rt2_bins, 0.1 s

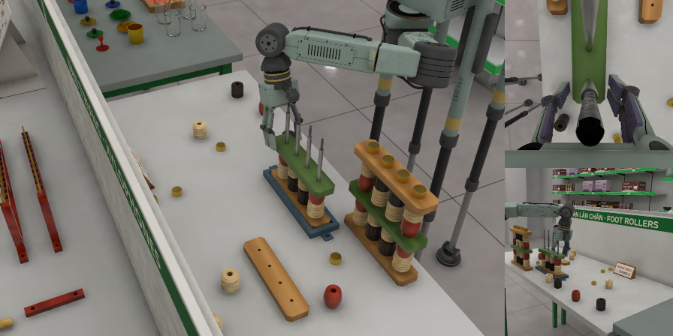R 693 47 140, 6 30 -95, 98 -20 0, 65. Base. Camera 1456 934 1021, -46 -61 -64, -80 60 0

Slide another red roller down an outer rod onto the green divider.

0 127 123 130 128 128 128 116 128 128 128
